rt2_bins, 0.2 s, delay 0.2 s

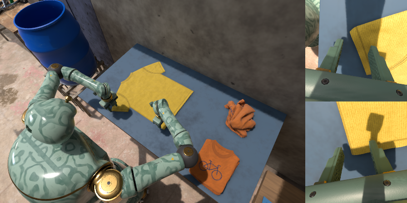R 501 -164 43, -1 0 -100, 100 -1 -1, 44. L 407 175 47, 0 0 -100, 100 -1 0, 44. Base. Camera 164 -438 1020, 38 37 -85, 60 -80 -8

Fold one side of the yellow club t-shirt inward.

0 128 127 122 128 128 128 153 128 131 122 128 128 128 153 128 128 128
